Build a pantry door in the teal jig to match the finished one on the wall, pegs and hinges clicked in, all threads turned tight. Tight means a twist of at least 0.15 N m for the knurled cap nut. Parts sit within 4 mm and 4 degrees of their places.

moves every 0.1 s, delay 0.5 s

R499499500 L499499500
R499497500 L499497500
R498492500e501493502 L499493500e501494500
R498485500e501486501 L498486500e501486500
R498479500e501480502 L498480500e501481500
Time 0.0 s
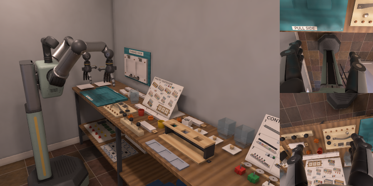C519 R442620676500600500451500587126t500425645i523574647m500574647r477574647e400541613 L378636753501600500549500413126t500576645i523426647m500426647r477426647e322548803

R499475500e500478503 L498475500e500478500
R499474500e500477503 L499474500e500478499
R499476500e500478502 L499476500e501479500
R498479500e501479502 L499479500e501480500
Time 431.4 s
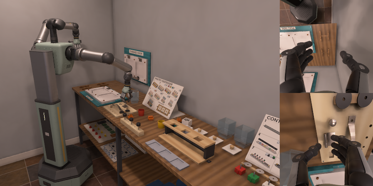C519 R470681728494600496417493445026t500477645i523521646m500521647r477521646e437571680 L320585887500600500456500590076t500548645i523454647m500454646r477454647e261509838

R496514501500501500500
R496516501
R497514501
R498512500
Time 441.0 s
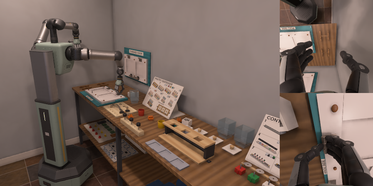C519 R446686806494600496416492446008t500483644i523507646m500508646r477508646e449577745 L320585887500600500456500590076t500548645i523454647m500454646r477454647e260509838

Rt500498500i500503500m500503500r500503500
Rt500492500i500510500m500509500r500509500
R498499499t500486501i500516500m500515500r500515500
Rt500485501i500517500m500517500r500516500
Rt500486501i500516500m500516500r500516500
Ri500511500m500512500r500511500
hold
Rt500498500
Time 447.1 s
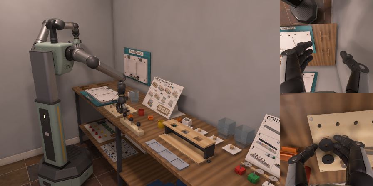C519 R462691689499600503445497584043t500467645i523527646m500527646r477526646e412575655 L320585887500600500456500590076t500548645i523454647m500454646r477454647e261509838

hold
Rt500501500m500501500
Rt500508498i500497499m500497499r500497499
Rt500515496i500493498m500493498r500493498
Rt500520494i500491498m500490498r500490498
R498495500
R498485500t500515496i500494499m500485497r500494499
R497475501t500511498m500483496r500497500
R495469504t500504500i500497500m500489498r500502501e491491494
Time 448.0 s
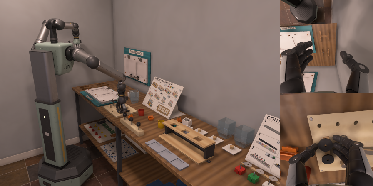C519 R462691689498600503445497584039t500469644i523524646m500526646r477524646e412575655 L320585887500600500456500590076t500548645i523454647m500454646r477454647e261509838

R490473513t500502500i500500501m500491498r500505501
R481484526t500502500m500492499
R474494537t500502500i500501501m500493499r500503501
R471498543t500502500i500501500r500502501e508505505
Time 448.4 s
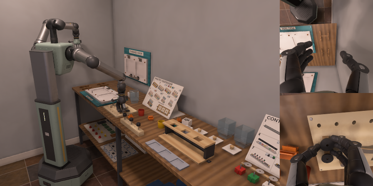C519 R462687690498600504445496584036t500475643i523520645m500529647r477515644e411572654 L320585887500600500456500590076t500548645i523454647m500454646r477454647e261509838

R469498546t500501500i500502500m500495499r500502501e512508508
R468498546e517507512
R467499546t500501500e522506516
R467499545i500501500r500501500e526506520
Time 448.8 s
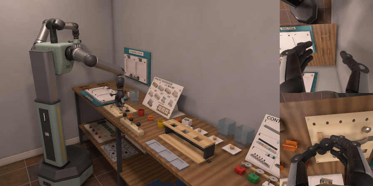C519 R456678698498600504445496584037t500473645i523520646m500528647r477519645e409570653 L320585887500600500456500590076t500548645i523454647m500454646r477454647e261509838

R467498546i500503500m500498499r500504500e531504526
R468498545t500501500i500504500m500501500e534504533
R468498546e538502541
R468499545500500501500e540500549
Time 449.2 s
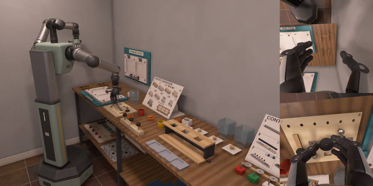C519 R445678715498600504445496584038t500471645i523521646m500527647r477520646e413573656 L320585887500600500456500590076t500548645i523454647m500454646r477454647e261509838

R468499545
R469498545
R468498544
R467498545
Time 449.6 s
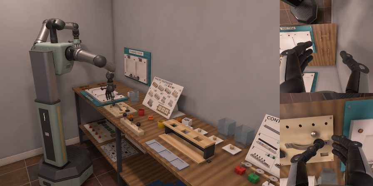C519 R431678736498600504445496584034t500472645i523523646m500524646r477523646e426575667 L320585887500600500456500590076t500548645i523454647m500454646r477454647e261509838

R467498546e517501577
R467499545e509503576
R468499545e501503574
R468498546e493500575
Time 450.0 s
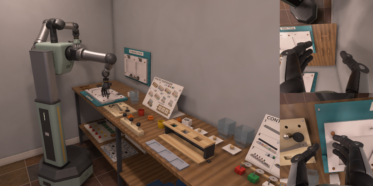C519 R416678758498600503445496584034t500473645i523525646m500524646r477524646e446573700 L320585887500600500456500590076t500548645i523454647m500454646r477454647e261509838

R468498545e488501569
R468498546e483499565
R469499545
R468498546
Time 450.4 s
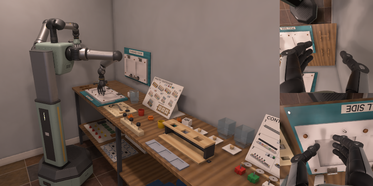C519 R402678779498600504445496584034t500473645i523525646m500524646r477525646e451573733 L320585887500600500456500590076t500548645i523454647m500454646r477454647e261509838

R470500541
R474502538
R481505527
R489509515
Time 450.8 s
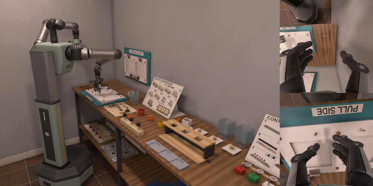C519 R389677799498600504445496584034t500473645i523525646m500524646r477525646e444573762 L320585887500600500456500590076t500548645i523454647m500454646r477454647e260508838

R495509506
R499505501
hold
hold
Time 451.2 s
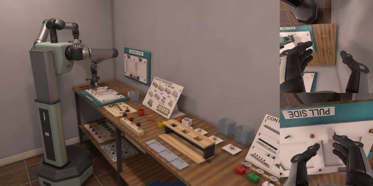C519 R378678815498600504445496584034t500473645i523525646m500525646r477525646e435575777 L320585887500600500456500590076t500548645i523454647m500454646r477454647e260508838

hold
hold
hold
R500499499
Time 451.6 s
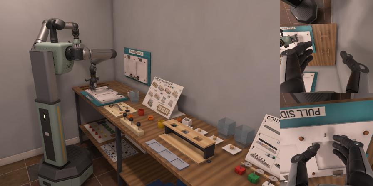C519 R375681820498600504445496584034t500473645i523525646m500525646r477525646e432577781 L320585887500600500456500590076t500548645i523454647m500454646r477454647e260508838

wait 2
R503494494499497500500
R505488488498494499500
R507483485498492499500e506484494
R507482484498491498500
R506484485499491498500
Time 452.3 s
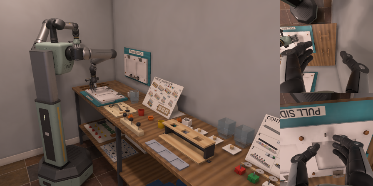C519 R375681820498600504445495584034t500473645i523525646m500525646r477525646e432577781 L320585887500600500456500590076t500548645i523454647m500454646r477454647e260508838

R505487487499493499500
R503492493
R501497497
hold
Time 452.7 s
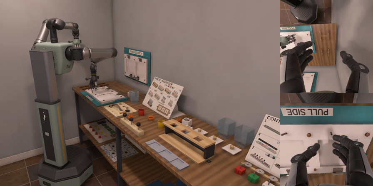C519 R378675815499600502436498577034t500473645i523525646m500525646r477525646e435572778 L320585887500600500456500590076t500548645i523454647m500454646r477454647e260509838

hold
Ri500500501m500501500r500501501
Rt500493502i500511503m500508502r500512503
Rt500480504i500536503m500523504r500536503
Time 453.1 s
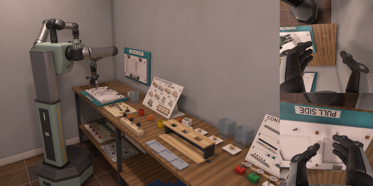C519 R380671811500600501432499573034t500473645i523525646m500525646r477525646e436569776 L320585887500600500456500590076t500548645i523454647m500454646r477454647e260509838

Rt500462503i500554496m500534503r500556495
Rt500458498i500558486m500541498r500558486
Rt500469497i500540484m500530496r500540484
Ri500521489r500521489
Rt500491497i500513491r500512491
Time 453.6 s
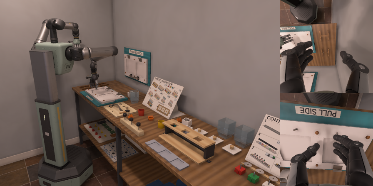C519 R380671811500600501432500573040t500470646i523531648m500528647r477530648e436569776 L320585887500600500456500590076t500548645i523454647m500454646r477454647e260509838

Rt500494498i500510492r500509493
R500500498500499500500t500498499m500499500
R507501491500495500500t500503499m500495500
R515502482500490500500t500508500i500502498m500491500r500502498
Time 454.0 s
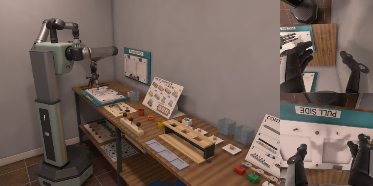C519 R380671811500600501432500573125t500429647i523593637m500572647r477593636e436569776 L320585887500600500456500590076t500548645i523454647m500454646r477454647e260509838

R522502475500486500500t500510500m500489500
R527503470500483500500t500510500m500489500
R528504468500482500500t500509500m500489500
R528504467500482500500t500507499m500489499e516498457
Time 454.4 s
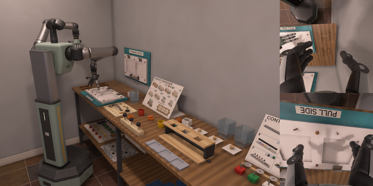C519 R380672811500600500430500572126t500425645i523600631m500572647r477601630e436569776 L320585887500600500456500590076t500548645i523454647m500454646r477454647e260509838

R526504466500483499500t500506499m500489500
R525503466500482499500t500506499m500489499
R524503464500482500500t500507500m500489495
R522503464500482500500t500508500m500488490
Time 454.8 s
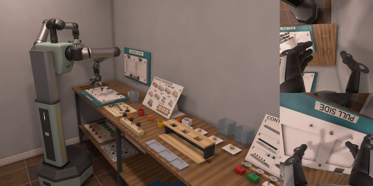C519 R392673798500600500414500552103t500438646i523600632m500558647r477602629e445570758 L320585887500600500456500590076t500548645i523454647m500454646r477454647e260509838

R520503462500482499500t500509500m500494493
R518502463500483499500t500509498m500496494
R516502462500483500500t500509495m500498496
R515502461500483500500t500509492
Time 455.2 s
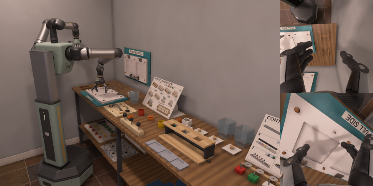C519 R402675785500600500405500530085t500444645i523600632m500546646r477602629e450570743 L320585887500600500456500590076t500548645i523454647m500454646r477454647e260509838

R513501460500483499500t500508491
R511501460500483499500t500505493
R510501459500483500500t500503495
R509500460500484500500t500502502i500502498m500494499r500499501
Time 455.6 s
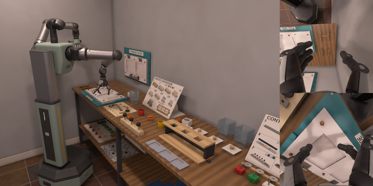C519 R411676769500600500400500505066t500453644i523600632m500537637r477602629e451572719 L320585887500600500456500590076t500548645i523454647m500454646r477454647e260509838

R509500459500484499500t500498502i500503497m500500499r500500501
R509501459500484499500t500501500m500499500
R508503462500485499500t500500497m500503500
R508507465500486499500
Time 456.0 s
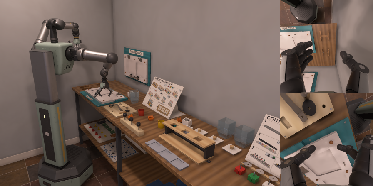C519 R418678749500600500403500476054t500463635i523600632m500535635r477602629e440574686 L320585887500600500456500590076t500548645i523454647m500454646r477454647e261509838

R506511475500490500500
R503514486500494500500e491503492
R501516493500497500500 Le502500500
R500515497e503505504
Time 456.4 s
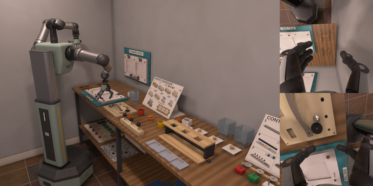C519 R422678731500600500411500455052t500464635i523599632m500534634r477603629e425572666 L320585887500600500456500590076t500548645i523454647m500454646r477454647e261509838

R499509498e505500503
hold
hold
R498499500
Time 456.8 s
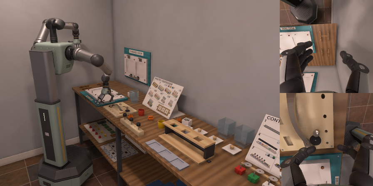C519 R424685724500600500416500445054t500463633i523599632m500535634r477602629e420573661 L320585887500600500456500590076t500548645i523454647m500454646r477454647e261508839

hold
R499504502
R499509504e513498510
R499511504e516496514
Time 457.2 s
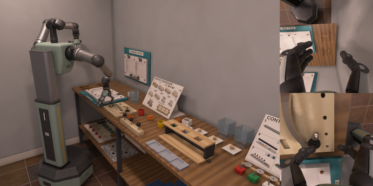C519 R424687723500600500416500445054t500463633i523599632m500535634r477602629e421573661 L320585887500600500456500590076t500548645i523454647m500454646r477454647e261509838

R499510503e514497513
R499507501e510497510
R498505500e508497508
R498505500e508497508
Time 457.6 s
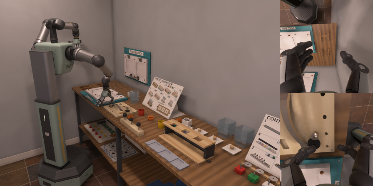C519 R424689724500600500416500445054t500463633i523599632m500535634r477602629e421573662 L320585887500600500456500590076t500548645i523454647m500454646r477454647e261509838

R498504500e508497506
R496503499e506497508
R493502499e506498506
R492502498t500499502e507496507
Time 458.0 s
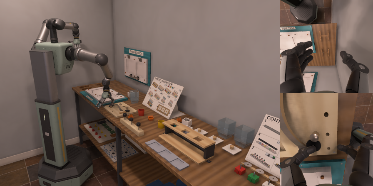C519 R424693725500600500416500445054t500463633i523599632m500535634r477602629e427572667 L320585887500600500456500590076t500548645i523454647m500454646r477454647e261509838

R492502497e505497506
R492502497t500499503e506497505
R492502496e504496505 Le501501501
R493502495e503497505
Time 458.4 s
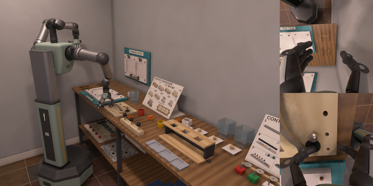C519 R423694725501600500416501445053t500464631i523599632m500535634r477602629e430570670 L320585887500600500456500590076t500548645i523454647m500454646r477454647e261509838

R492502494e503498504
R493502494t500498503e503496505
R494501494e504496505
R495497495t500498503e501495502
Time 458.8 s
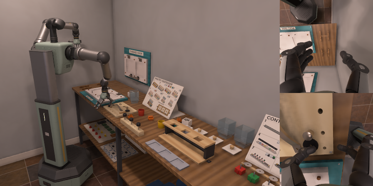C519 R421694725501600501416501445053t500464632i523599632m500535634r477602629e431568671 L320585887500600500456500590076t500548645i523454647m500454646r477454647e261508839

R498492498e500493501
R503491502
R507492504t500501499
R510495507t500501498
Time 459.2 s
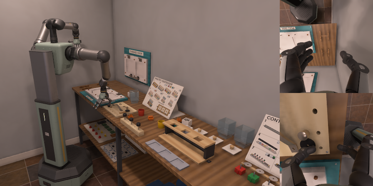C519 R418694723501600501416501445054t500463633i523599632m500535634r477602629e431566671 L320585887500600500456500590076t500548645i523454647m500454646r477454647e261509838

R512498507t500501498
R512499508
R511499507
R506499504
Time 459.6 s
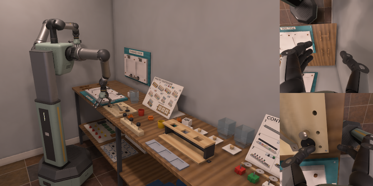C519 R419691723500600500416500445056t500462635i523599632m500535634r477602629e430564672 L320585887500600500456500590076t500548645i523454647m500454646r477454647e261509838

hold
hold
R499499499
hold
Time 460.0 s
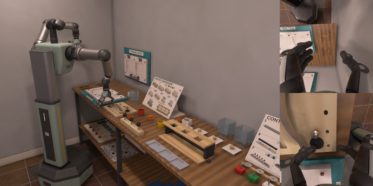C519 R424690726500600500416500445054t500463634i523599632m500535634r477602629e432565673 L320585887500600500456500590076t500548645i523454647m500454646r477454647e261509838

R500499500500497500500
R501499500500492500500
R501500501500487499500
R501500501501484499500
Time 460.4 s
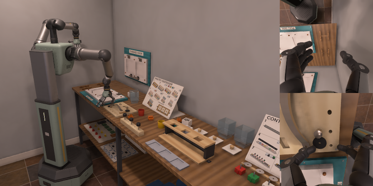C519 R425690727500600500416500445054t500463633i523599632m500535634r477602629e432565674 L320585887500600500456500590076t500548645i523454647m500454646r477454647e261509838

R502499501501483500500
R502499501500483500500
R502499501500483500500e502503502
R502499501500483500500
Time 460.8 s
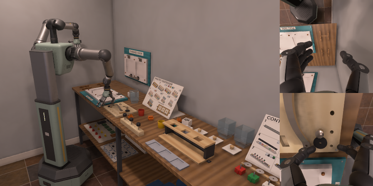C519 R426690727500600500421500439054t500463633i523599632m500535634r477602629e433565674 L320585887500600500456500590076t500548645i523454647m500454646r477454647e261509838

R502499501500483499500
R502499501500483499500
R502499501500483500500
R502499501500484500500
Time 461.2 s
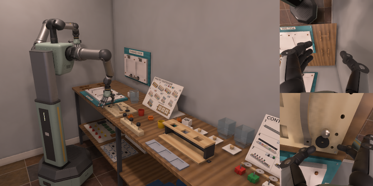C519 R427690728500600500439500421054t500463633i523599632m500535634r477602629e433564675 L320585887500600500456500590076t500548645i523454647m500454646r477454647e261509838

R502499501500485499500
R501499500500486500500
R500500500500490500500
hold
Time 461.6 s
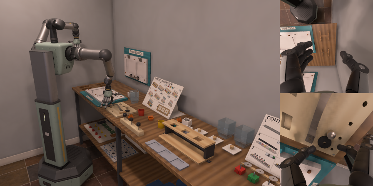C519 R429690729500600500465500406054t500463633i523599632m500535634r477602629e434565676 L320585887500600500456500590076t500548645i523454647m500454646r477454647e261509838

R499499500
hold
hold
hold
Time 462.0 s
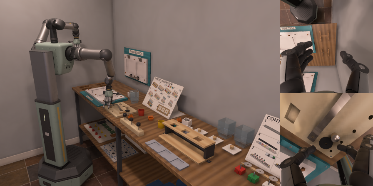C519 R430690729500600500483500402054t500463633i523599632m500535634r477602629e434564676 L320585887500600500456500590076t500548645i523454647m500454646r477454647e261509838

R499503500
R499507499
R499508499e502506502
R499507499500501500500e502505503
R499505500
R498504499
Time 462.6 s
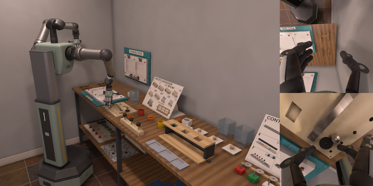C519 R430691729500600500484500401054t500463633i523599632m500535634r477602629e434564676 L320585887500600500456500590076t500548645i523454647m500454646r477454647e261509838

hold
Rm500500501
hold
hold
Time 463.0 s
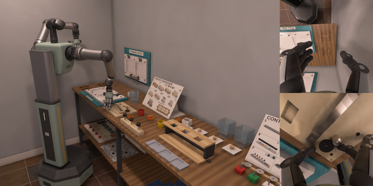C519 R430694729500600500483500401054t500463633i523599632m500535634r477602629e435566678 L320585887500600500456500590076t500548645i523454647m500454646r477454647e261509838

Rt500503497m500496497
Rt500506496m500495496
Rm500495497
Rm500496499
Rm500495500
Rm500495500
